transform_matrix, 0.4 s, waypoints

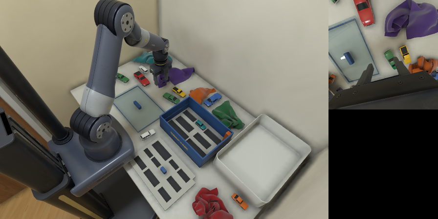R 500 147 934, 0 -1 -100, 100 -2 0, 59. Base. Camera 25 -468 1690, 38 47 -80, 78 -63 -1
matrix: 0.024 1.000 0.001 0.500 1.000 -0.024 -0.011 0.147 -0.011 0.001 -1.000 0.934; gripper: 0.059
base: 0.000 0.000 0.000

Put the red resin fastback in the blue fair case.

matrix: 0.041 0.999 0.004 0.489 0.999 -0.041 -0.006 0.308 -0.006 0.005 -1.000 0.893
